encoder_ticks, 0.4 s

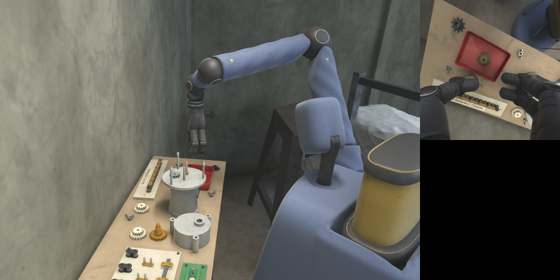R joints 151 18 -118 111 -63 51 30, 595 9 157, 1 0 -100, -88 47 -1, 36, tips 0 -30 159, 15 29 161, -15 28 160. Torso joints 301. Base. Camera -308 811 695, 66 -65 -38, -69 -72 4
3766,2248,708,3310,1337,2627,2384,36,0,-30,159,15,29,161,-15,28,160,301,0,0,2048

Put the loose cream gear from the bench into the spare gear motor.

3793,2177,758,3242,1315,2699,2398,37,0,-31,159,15,29,160,-15,29,160,301,0,0,2048
